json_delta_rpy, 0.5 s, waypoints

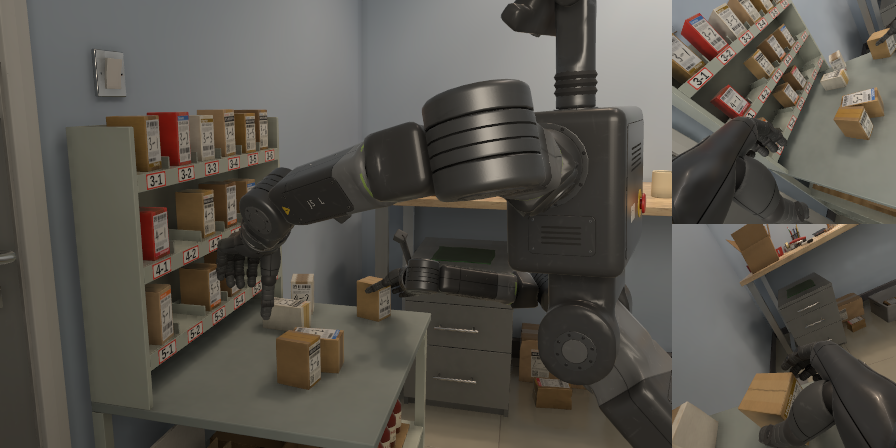R 490 -246 787, 88 -11 -47, -13 -99 0, 75, tips 15 2 125, 21 92 125, 4 92 125, -13 92 121, -28 94 108. L 390 374 952, 21 -14 -97, -80 54 -25, 75, tips 15 -1 124, 21 -91 125, 3 -91 125, -12 -92 121, -28 -93 108. Base. Camera -176 1078 1237, 51 -84 -19, -86 -51 -1

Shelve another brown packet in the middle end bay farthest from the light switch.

{"right": {"position": {"x": 12.9, "y": -2.1, "z": -22.8}, "rotation": {"roll": 0.1, "pitch": 0.2, "yaw": 0.1}, "grip": 0.79, "thumb": {"thumb_x": 0.1, "thumb_y": -0.8, "thumb_z": -0.1}, "index": {"index_x": 0.0, "index_y": 0.1, "index_z": 0.0}, "middle": {"middle_x": 0.0, "middle_y": 0.1, "middle_z": 0.0}, "ring": {"ring_x": 0.0, "ring_y": 0.4, "ring_z": -0.1}, "little": {"little_x": 0.3, "little_y": 0.4, "little_z": -0.3}}, "left": {"position": {"x": -0.1, "y": 0.4, "z": -0.2}, "grip": 0.79, "thumb": {"thumb_x": 0.5, "thumb_y": -0.2, "thumb_z": -0.1}, "index": {"index_x": 0.0, "index_y": 0.0, "index_z": -0.2}, "middle": {"middle_x": 0.0, "middle_y": -0.2, "middle_z": 0.0}, "ring": {"ring_x": 0.0, "ring_y": -0.2, "ring_z": 0.0}, "little": {"little_x": -0.1, "little_y": -0.3, "little_z": -0.2}}, "base": {"forward": 0.1, "left": -0.2, "turn_left": 0.0}}
